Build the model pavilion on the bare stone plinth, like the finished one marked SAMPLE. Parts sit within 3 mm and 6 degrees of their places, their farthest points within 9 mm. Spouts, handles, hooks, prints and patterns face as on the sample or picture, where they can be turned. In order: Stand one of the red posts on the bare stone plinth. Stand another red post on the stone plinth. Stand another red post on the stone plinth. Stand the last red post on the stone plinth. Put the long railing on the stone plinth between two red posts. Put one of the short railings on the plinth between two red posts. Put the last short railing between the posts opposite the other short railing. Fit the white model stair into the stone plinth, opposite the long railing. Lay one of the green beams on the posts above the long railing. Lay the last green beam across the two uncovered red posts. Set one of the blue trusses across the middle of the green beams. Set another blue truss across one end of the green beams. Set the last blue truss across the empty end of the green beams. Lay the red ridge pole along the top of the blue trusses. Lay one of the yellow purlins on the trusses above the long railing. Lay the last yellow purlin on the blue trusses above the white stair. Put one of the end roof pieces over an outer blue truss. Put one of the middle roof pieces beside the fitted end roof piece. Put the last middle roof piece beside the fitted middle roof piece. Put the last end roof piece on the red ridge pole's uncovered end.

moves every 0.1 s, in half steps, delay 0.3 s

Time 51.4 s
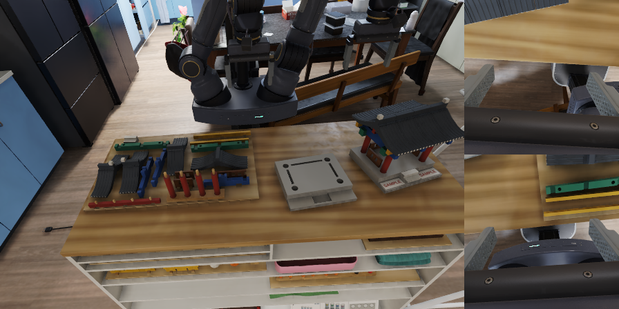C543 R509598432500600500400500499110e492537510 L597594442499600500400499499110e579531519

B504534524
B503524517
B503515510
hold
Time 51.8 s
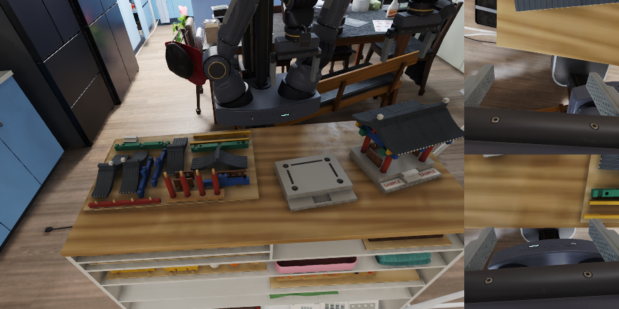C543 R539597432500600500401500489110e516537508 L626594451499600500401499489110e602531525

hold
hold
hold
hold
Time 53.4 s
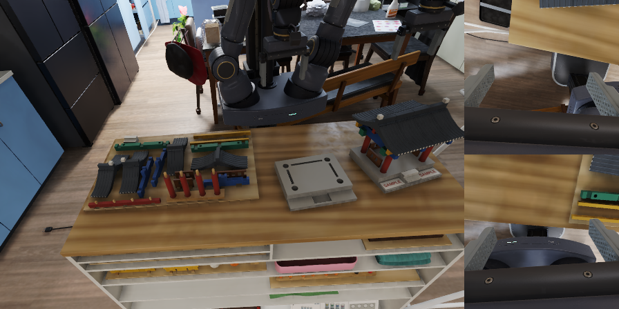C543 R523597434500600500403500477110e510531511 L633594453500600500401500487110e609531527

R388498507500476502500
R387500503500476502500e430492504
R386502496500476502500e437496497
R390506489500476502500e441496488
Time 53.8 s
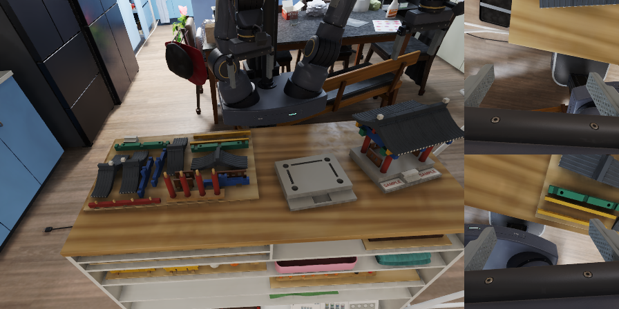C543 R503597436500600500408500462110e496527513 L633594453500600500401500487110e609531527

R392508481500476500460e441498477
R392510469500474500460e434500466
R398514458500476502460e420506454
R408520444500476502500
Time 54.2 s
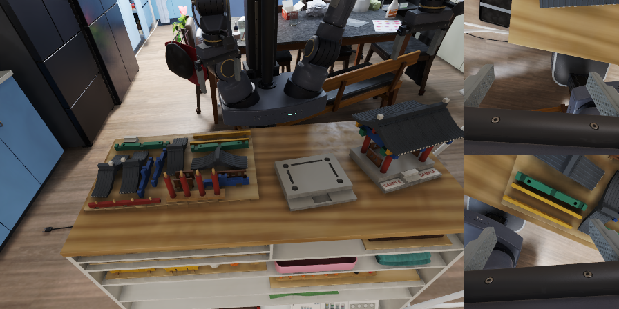C543 R477598434501600500417501444110e478526511 L633594453500600500401500487110e609531527

R418524432498476502460
R431526422498476500460e337568422
R445530413498476500463e362580409
R459536405500476502500
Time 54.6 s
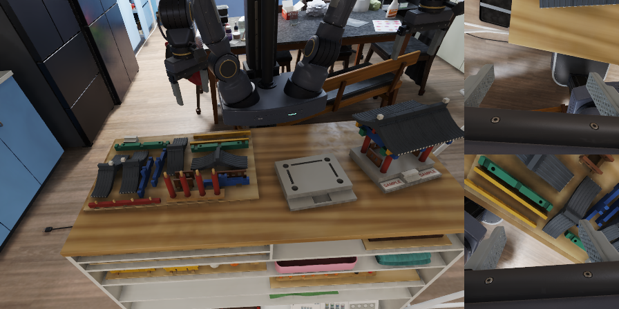C543 R457602422500600500429501429071e453530499 L633594453500600500401500487110e609531527

R467536403500478502500
R472534402498478502500
R469536404498482502500
R472538412498488502500
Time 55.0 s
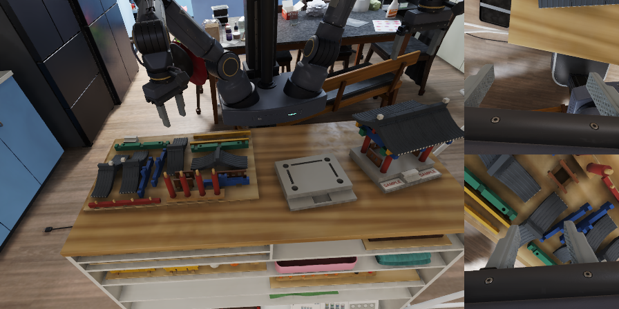C543 R448609405501600501441501419044e433543484 L632594453500600500401500487110e609531527

R474544419500492500500
R481542443
R490540469e496534471
R496526489e492520490
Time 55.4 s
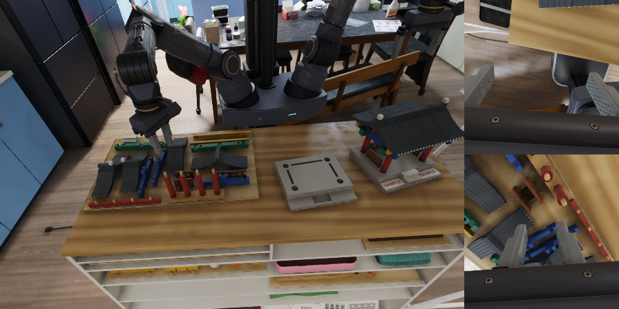C543 R442618385500600501451501413034e427558464 L632594453500600500401500487110e609531527

R498514498
R500504500 L502500502
R500500502
hold
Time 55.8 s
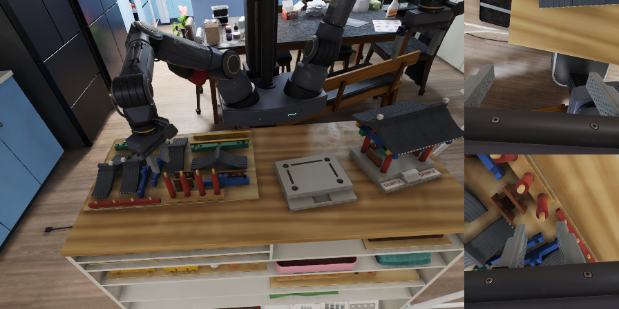C543 R439626379500600501452501412034e427566456 L632594453500600500401500487110e609531528

hold
hold
hold
R501496504
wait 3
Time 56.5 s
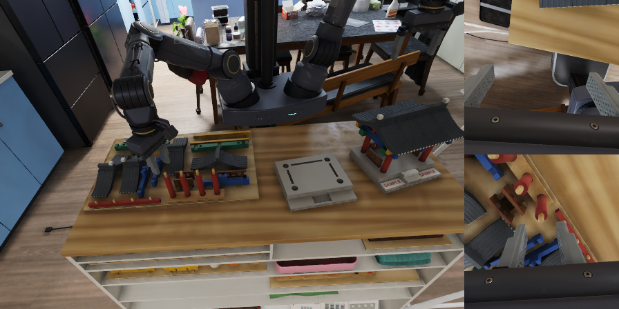C543 R439626379500600501452501412034e426566456 L633594453500600500401500487110e609531527

R504508501
R504524499
R504546499
R502564500
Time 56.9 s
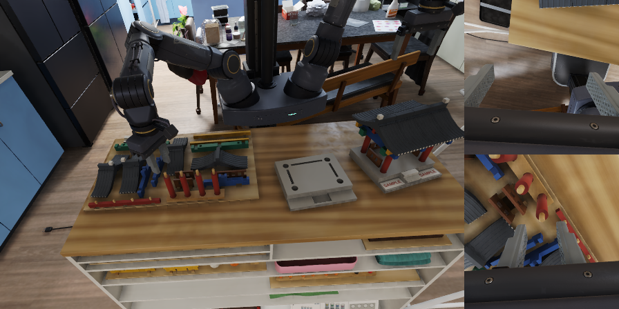C543 R439626379500600500452501412034e426566456 L633594453500600500401500487110e609531527

R502574502
R500574502
R500560502e489528494
R500542502e491524496
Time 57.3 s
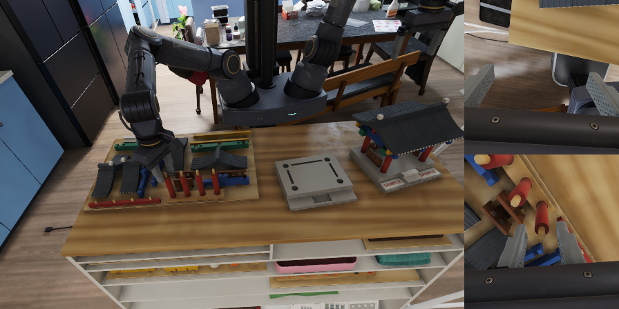C543 R440637378500600501452501412034e425569455 L633594453500600500401500487110e609531527

R502526502
R502516502
hold
hold
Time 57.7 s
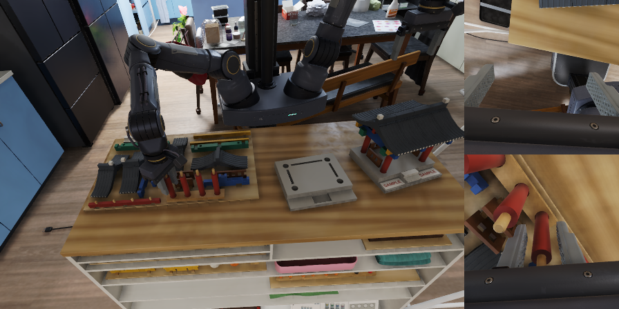C543 R440649378500600501452501412034e423575453 L632594453500600500401500487110e609531527

R500498502498500500466
hold
hold
hold
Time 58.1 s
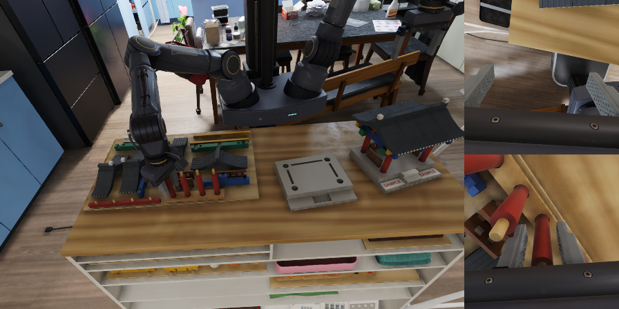C543 R440651378500600500452501412034e423576453 L633594453500600500401500487110e609531527

hold
hold
hold
hold
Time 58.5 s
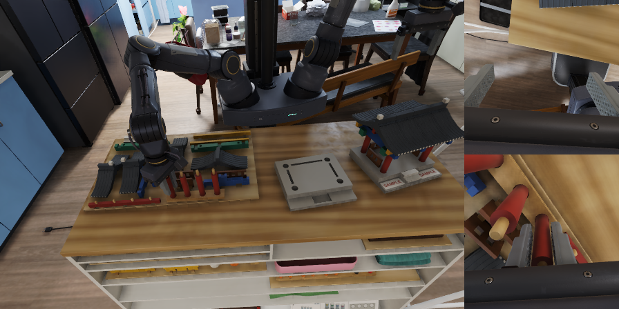C543 R440651378500600500452500412017e422575453 L633594453500600500401500487110e609531527

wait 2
R502486502
R502472502
R500452500
R500438502
R502416502
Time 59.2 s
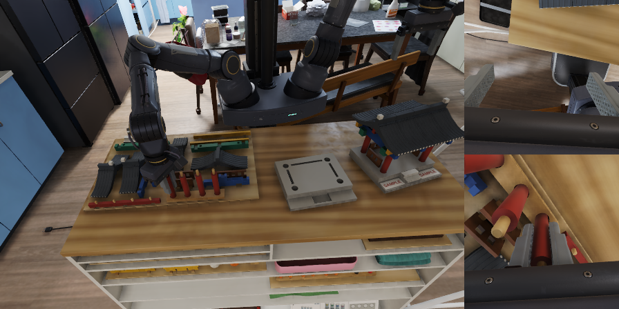C543 R440648378500600500452500412016e423574454 L632594453500600500401500487110e609531527

R502400502e515470507
R505396503
R511400506
R534418511
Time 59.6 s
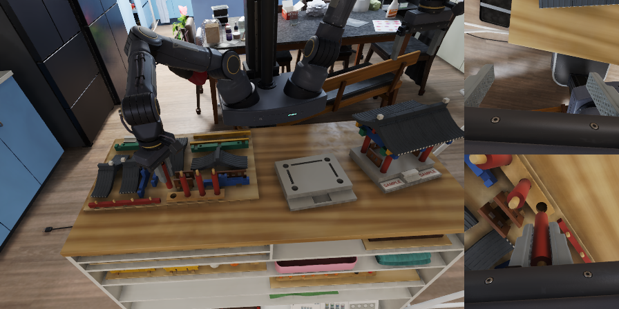C543 R440634378500600500452500412016e425569455 L632594453500600500401500487110e609531527

R560446517
R581482521502498500500e516484499
R597508527500496500500e513490497
R599526527500496500500e511494494
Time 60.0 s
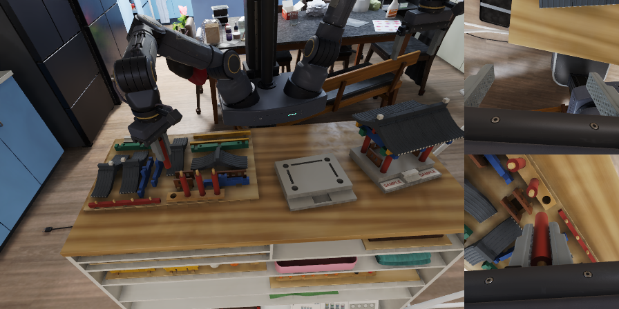C543 R445616380500600500452500412016e429562457 L633594453500600500401500487110e609531527

R601528527500496500500e517494489
R597528527500496500500e518498483
R600530529500496500500e523500478
R599528527500496498500e526504475
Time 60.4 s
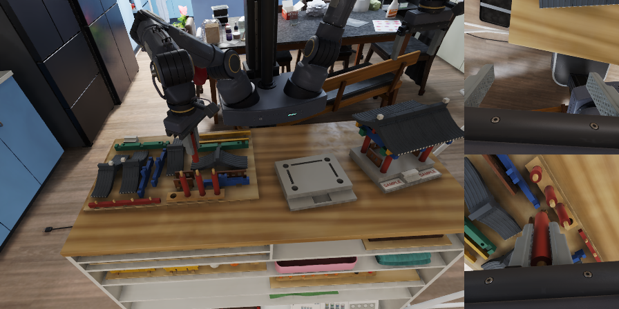C543 R465618384500600500454500411016e433559456 L633594453500600500401500487110e609531527

R599530527500496498500e529506469
R597528527500496500500e534508466
R599528527500496500500e538510463
R599528527500496500500e543512462
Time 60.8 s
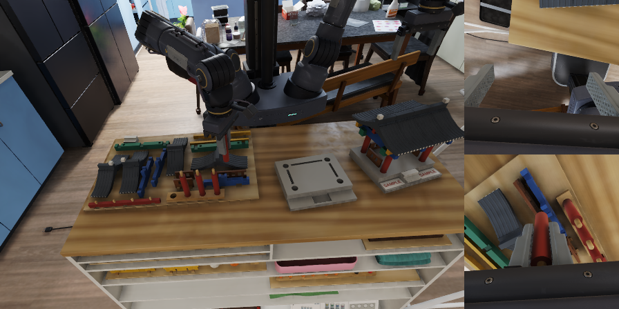C543 R486624390500600500457500410016e437559452 L633594453500600500401500487110e609531527

R597528527498496500500e547514461
R599530527498496500500
R593530526500496500500
R579528523
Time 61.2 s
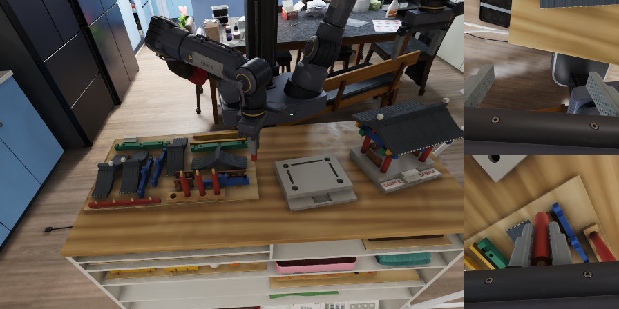C543 R507631395499600500459500409016e445561444 L633594453500600500401500487110e609531527

R563526520
R540524513
R521520507
R507516504
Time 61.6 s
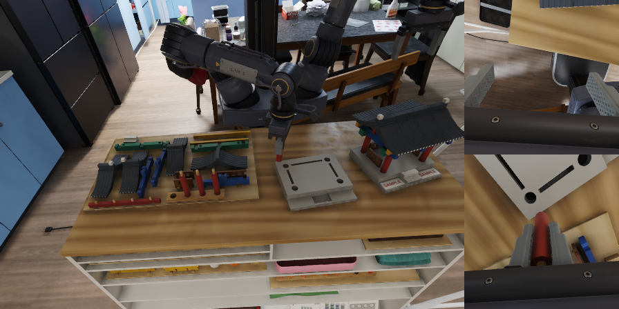C543 R526637400499600500461500408016e457564436 L633594453500600500401500487110e609531527

R500512502e495512493
hold
hold
hold
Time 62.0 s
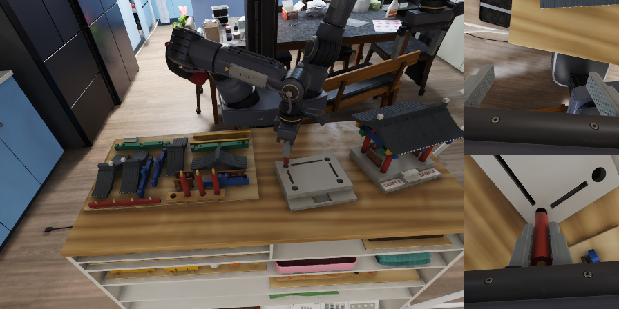C543 R531642401499600500461500408016e461566433 L633594453500600500401500487110e609531528

hold
hold
R498500502
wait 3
R498504502500500498500
R499512504499500496500
R499514504
R498510502
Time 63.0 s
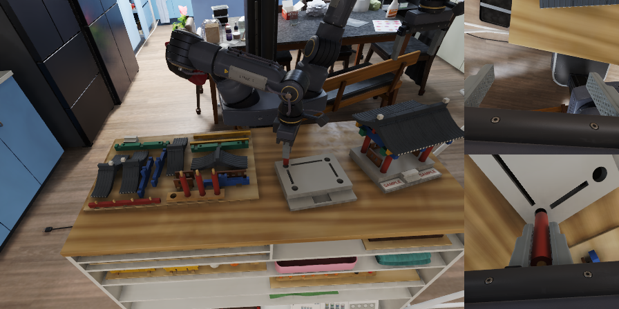C543 R530643401499600500461500408016e461567433 L633594453500600500401500487110e609531527

R498508502
R498508502
R500510502
R500514502
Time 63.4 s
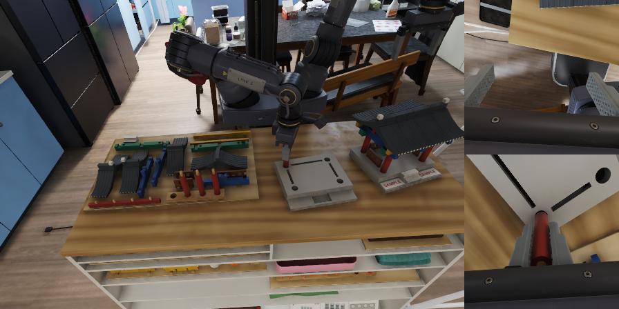C543 R530645401501600500461500408016e460568433 L633594453500600500401500487110e609531527

R498520502
R498522502
R498522502
R498518502
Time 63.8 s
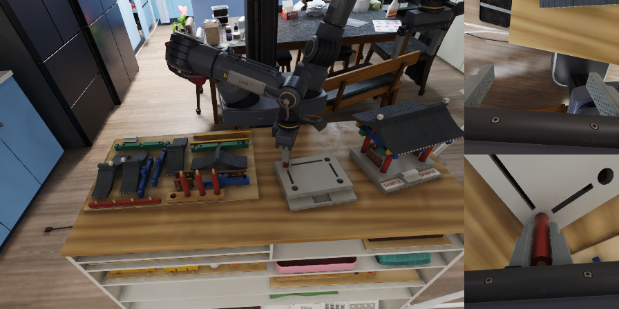C543 R530647401501600500461500408016e460569432 L633594453500600500401500487110e609531527

hold
R498510502
hold
hold
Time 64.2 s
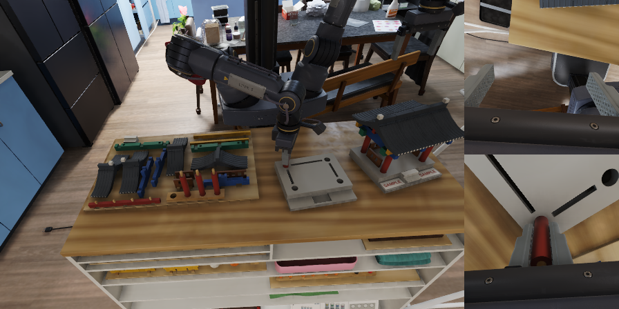C543 R530650401501600500461500408016e460570432 L633594453500600500401500487110e609531527

R498506502500500500510
R498502502500500500509
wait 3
R500498502
hold
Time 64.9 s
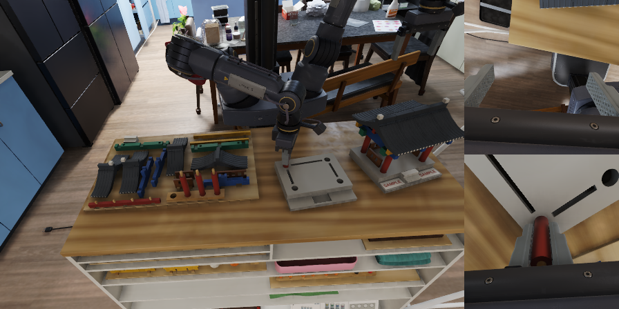C543 R530650401501600500461500408024e460570432 L633594453500600500401500487110e609531527

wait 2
R498486502
R498468502
R500444502e498482512
R500424502e499476516
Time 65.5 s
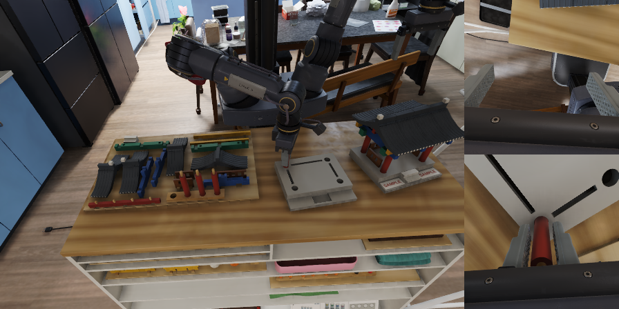C543 R530650401501600500461500408025e461570432 L633594453500600500401500487110e609531527

R498412502e500470520
R494410499500500500508e499468522
R473426494e487474522
R448448487e470482524
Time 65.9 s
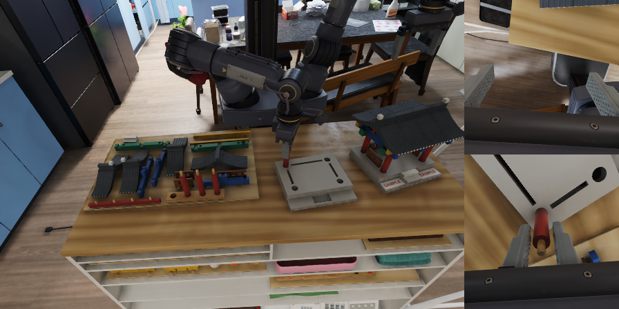C543 R530640401501600500461500408025e460566434 L633594453500600500401500487110e609531527

R421474479500502500500e453490527
R403494475500504500500e445496527
R395504474e443500529
R396506472500504500500e449502528
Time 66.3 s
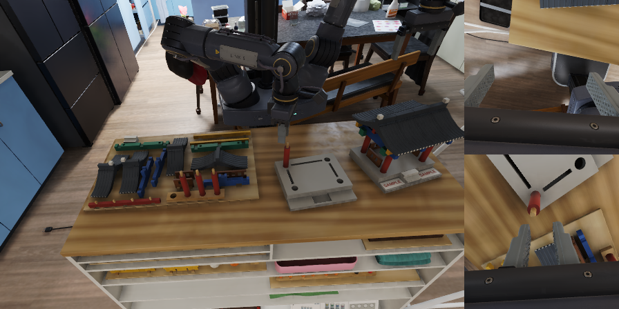C543 R525624399501600500461500408025e457560440 L633594453500600500401500487110e609531527

R396504472500506502500e453502527
R398504472e458504524
R396504472500504500500e462506525
R394504471500506500500e465508521
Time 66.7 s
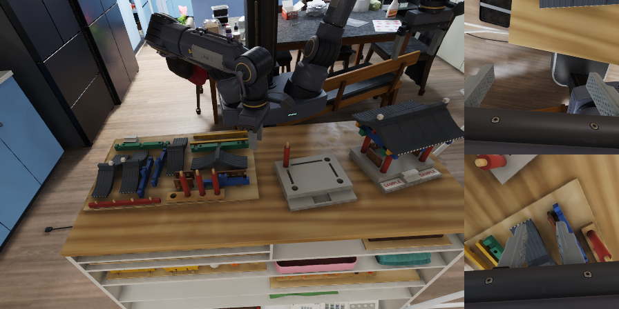C543 R503624393501600500459500409033e445559446 L633594453500600500401500487110e609531527

R398504472500506502500e470510516
R398504472500504502500e473514513
R401504473500504500500e476516509
R405502476500504500500e480514506
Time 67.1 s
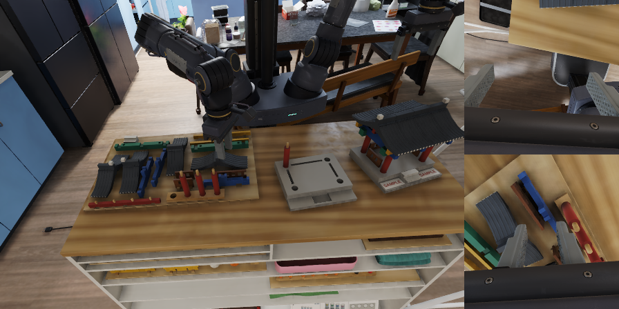C543 R481625387501600500455500411033e436560452 L633594453500600500401500487110e609531527

R425502480e485514501
R450502487e490512498
R467500493
R480500498
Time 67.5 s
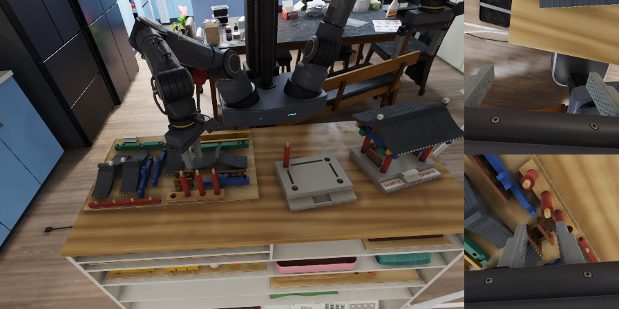C543 R458626380501600500452501412033e430564454 L632594453500600500401500487110e609531527

hold
hold
R502498500
hold
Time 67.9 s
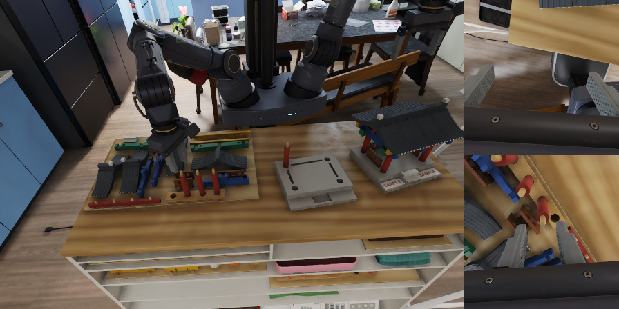C543 R451626379501600500452500412033e429565454 L633594453500600500401500487110e609531527

hold
R502508502
R502522500
R502546500
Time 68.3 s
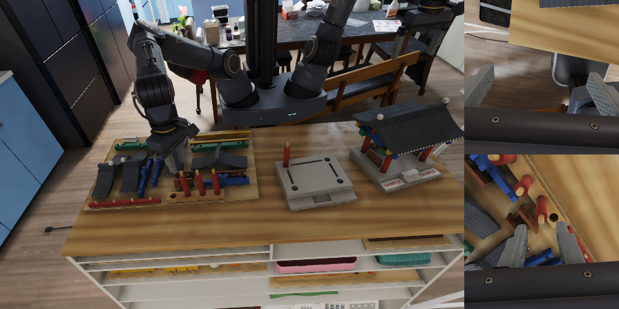C543 R451627378501600500452500412033e429565454 L633594453500600500401500487110e609531527

R500564500
R500572502
R500572502e488532489
R502558502e490530490
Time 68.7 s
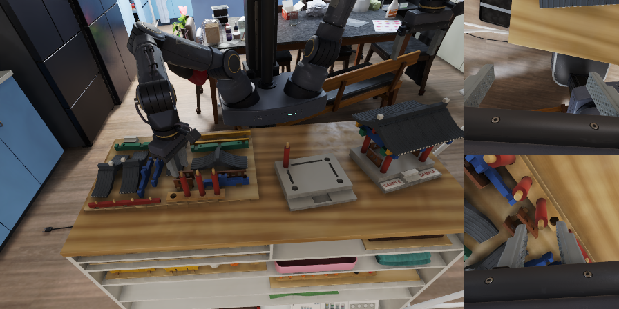C543 R452632378501600500452500412033e428567453 L633594453500600500401500487110e609531527

R500544502e491524492
R500526502
R499514504
R502506502
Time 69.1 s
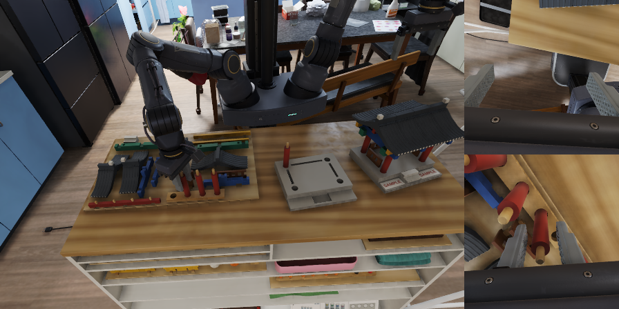C543 R452647378501600500452500412033e426573451 L633594453500600500401500487110e609531527

hold
hold
R500496502500500500466
hold
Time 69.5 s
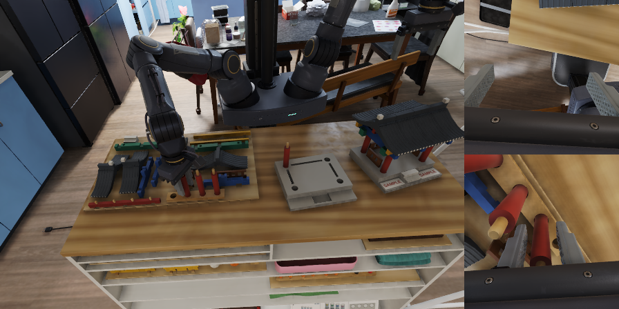C543 R452651378501600500452500412033e425575450 L633594453500600500401500487110e609531527

hold
hold
hold
hold
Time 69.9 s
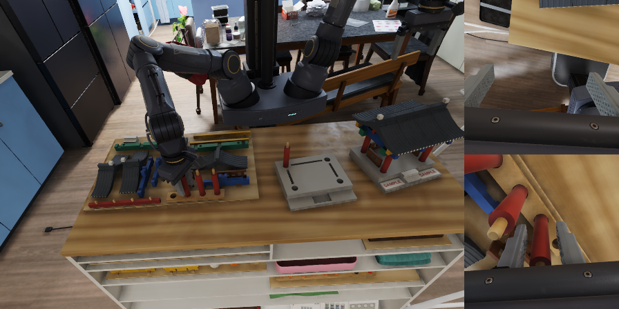C543 R452651378501600500452500412032e425575450 L633594453500600500401500487110e609531527

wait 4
R502500502
hold
hold
R502486502
R502472502
R502452502
R500436502
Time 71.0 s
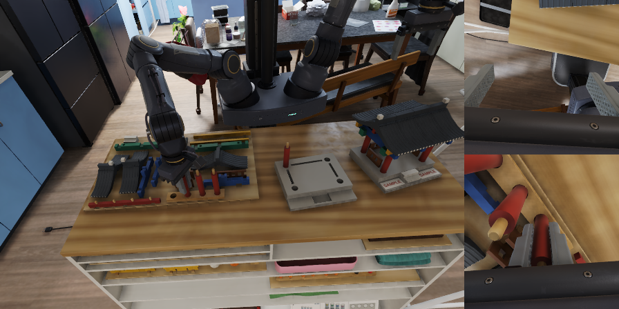C543 R452651378500600500452500412016e426575450 L633594453500600500401500487110e609531527

R500414502
R502400502e516468510
R505392503e519470508
R510394502e522472503
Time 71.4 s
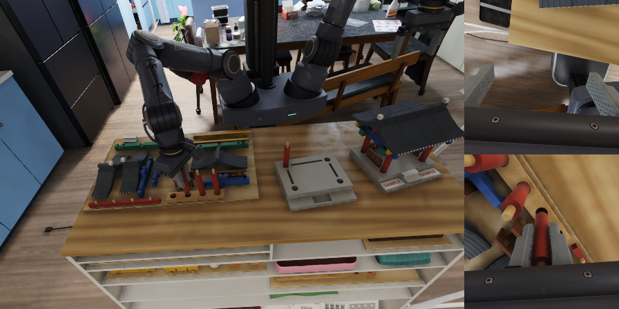C543 R452642378501600500452500412016e427570452 L633594453500600500401500487110e609531527

R532414503
R557444502
R582480501
R596512500500498502500
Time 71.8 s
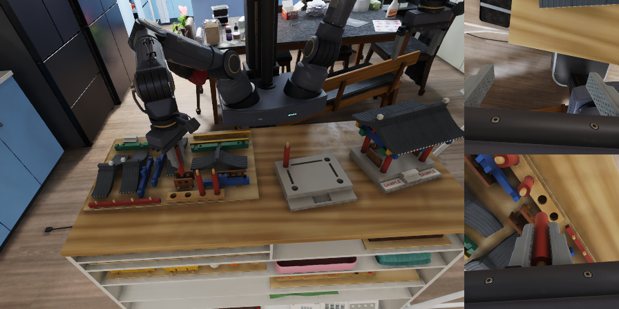C543 R453620378501600500453500412016e431563454 L633594453500600500401500487110e609531527

R604530502500496500500e530512465
R604534502500494500500e531518462
R600536501500494500500e535518462
R602536501e541518460
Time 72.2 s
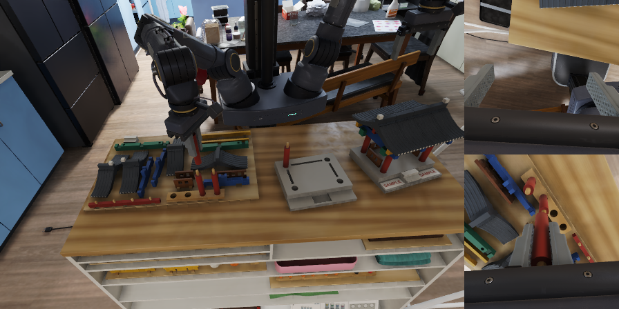C543 R468615378500600500453500412016e438561450 L633594453500600500401500487110e609531527

R600534501498496500500
R602536501498494500500
R602536501
R600536501500496500500
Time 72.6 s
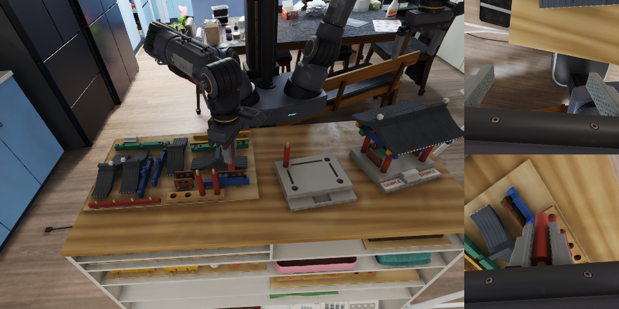C543 R490622378499600500456500410016e445564442 L633594453500600500401500487110e609531527

R600534501500496498500e564532460
R598536502500496498500e565534463
R584534501e561528472
R567532502498498500500e554524479
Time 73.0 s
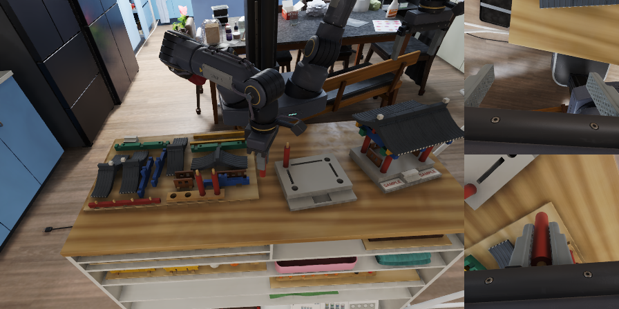C543 R512630377499600500459500409016e457568433 L633594453500600500401500487110e609531528

R543526501
R522522501
R508518502
R500514502
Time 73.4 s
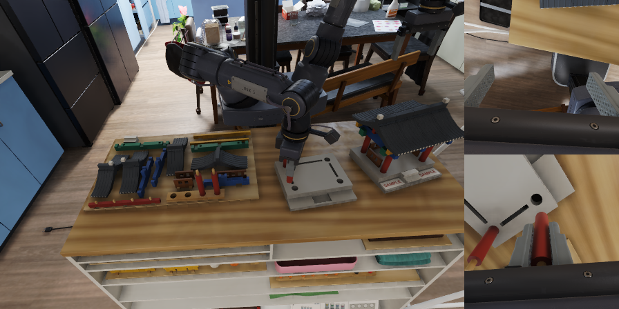C543 R531638377499600500461500408016e470574427 L633594453500600500401500487110e609531528

R498506502
hold
hold
hold
